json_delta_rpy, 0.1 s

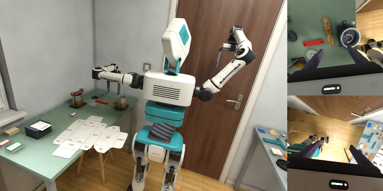R 330 -385 1358, 0 0 -100, 0 -100 0, 128. L 358 558 958, 0 -1 -100, -10 -100 1, 103. Base. Camera -1027 -95 1566, 90 22 -38, 27 -96 9

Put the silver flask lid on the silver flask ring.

{"left": {"position": {"x": -6.9, "y": 20.8, "z": -5.7}}}
